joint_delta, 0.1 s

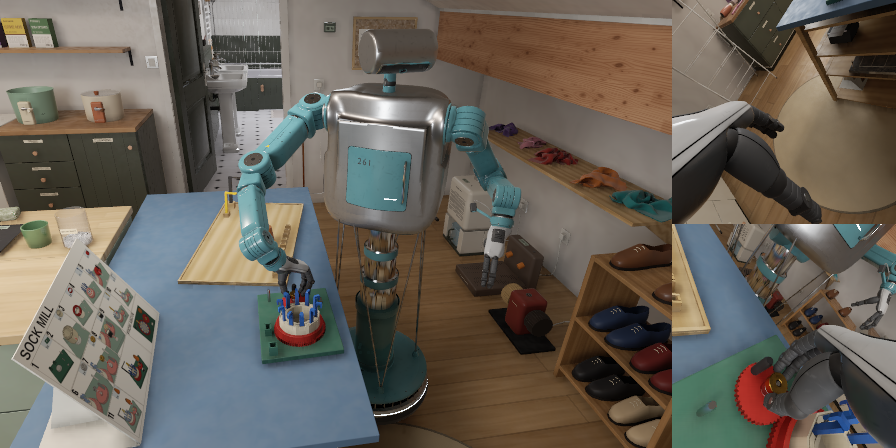R joints 69 19 -87 50 111 -85 -115, 457 -133 58, 0 1 -100, -77 64 1, 28, tips 15 24 124, 24 67 125, 7 67 125. L joints -45 14 34 144 38 -73 -4, 192 365 90, -14 -3 -99, -99 -5 14, 96, tips 15 12 123, 21 -106 124, 4 -106 125. Torso joints 392. Base. Camera 1375 311 794, -84 -30 -45, -34 94 1

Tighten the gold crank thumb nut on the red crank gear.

R511450486436473438402482t501503500i500497500m500498500 L499500500500501501500500 B500500500
